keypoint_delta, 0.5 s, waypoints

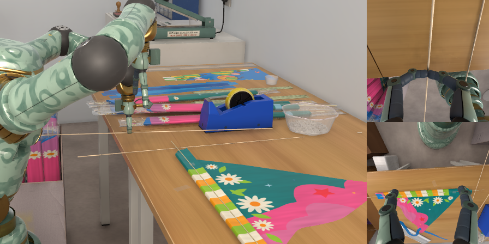R -81 316 1085, 0 100 0, -29 0 96, 83, tips 0 -49 96, 0 49 97. L -137 524 1430, 2 100 0, 14 -1 -99, 0, tips 0 4 84, 0 -5 85. Camera 1271, 1 32 95, 100 -3 0

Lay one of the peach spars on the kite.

R500500500 L495467503500501499504501500t500483481i500524470
